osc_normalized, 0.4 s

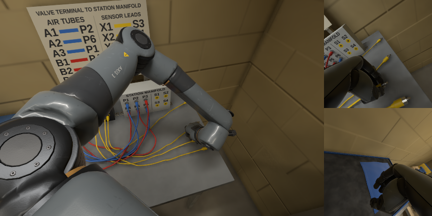R 348 -452 316, -1 1 -100, 3 -100 -1, 23, tips 17 27 123, 25 66 124, 6 66 125, -13 40 67. L 504 131 31, 7 -6 -100, -55 -84 1, 8, tips 16 -34 123, 24 -57 125, 6 -59 124, -13 -41 60. Base. Head 35 48. Camera 115 45 650, 55 38 -74, 57 -82 0

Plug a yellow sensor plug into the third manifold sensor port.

[0.000, 0.000, 0.000, 0.000, 0.000, 0.000, 0.53, 0.000, 0.000, 0.000, 0.000, 0.000, 0.000, 0.000, 0.000, 0.000, 0.000, 0.000, 0.000, 0.001, 0.003, 0.059, 0.000, 0.000, 0.000, 1.00, 0.000, 0.000, 0.000, 0.000, 0.000, 0.000, 0.000, 0.000, 0.000, 0.000, -0.006, -0.011, 0.000, 0.000, 0.000, 0.000, 0.000]
